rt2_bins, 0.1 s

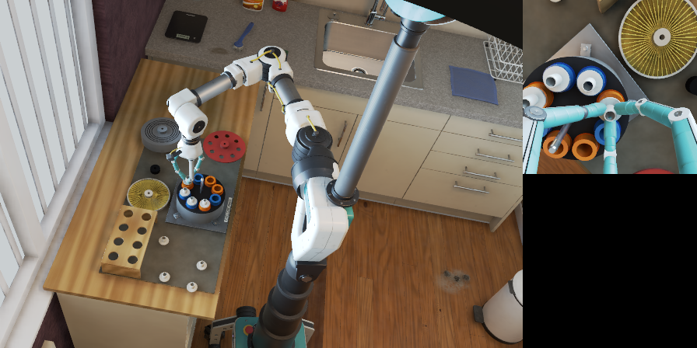R 375 -338 130, 0 0 -100, 20 -98 0, 10, tips 0 -11 198, 10 6 198, -9 6 198. Base. Camera 387 828 1610, -14 -62 -77, -99 5 14

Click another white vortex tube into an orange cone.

0 128 128 124 128 128 128 255 128 128 128 128 128 128 128 128 128 128 128 128
